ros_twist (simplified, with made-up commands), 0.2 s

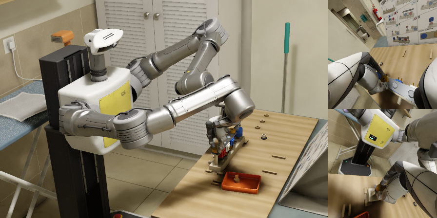R 595 -97 108, -3 2 -100, -83 55 4, 10, tips 15 32 134, 17 67 136, 7 49 68, -11 47 60. L 596 58 108, 2 3 -100, -62 -79 -4, 10, tips 16 -32 134, 16 -67 135, 7 -48 68, -11 -47 60. Base. Camera 1184 -1476 954, -45 79 -42, 88 47 -6

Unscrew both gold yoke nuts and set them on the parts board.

right_twist: {linear: {x: 0.001, y: -0.003, z: 0.000}, angular: {x: 0.01, y: 0.00, z: -0.11}}
right_gripper: {position: 0.000}
right_thumb: {thumb_x: 0.000, thumb_y: -0.055, thumb_z: 0.015}
right_index: {index_x: -0.010, index_y: 0.066, index_z: 0.027}
right_middle: {middle_x: 0.000, middle_y: 0.000, middle_z: 0.000}
right_ring: {ring_x: 0.000, ring_y: 0.000, ring_z: 0.000}
left_twist: {linear: {x: 0.001, y: -0.001, z: 0.004}, angular: {x: 0.00, y: -0.04, z: -0.13}}
left_gripper: {position: 0.000}
left_thumb: {thumb_x: 0.000, thumb_y: 0.045, thumb_z: 0.016}
left_index: {index_x: -0.006, index_y: -0.042, index_z: 0.017}
left_middle: {middle_x: 0.000, middle_y: 0.000, middle_z: 0.000}
left_ring: {ring_x: 0.000, ring_y: 0.000, ring_z: 0.000}
cmd_vel: {linear: {x: 0.000, y: 0.000}, angular: {z: 0.00}}
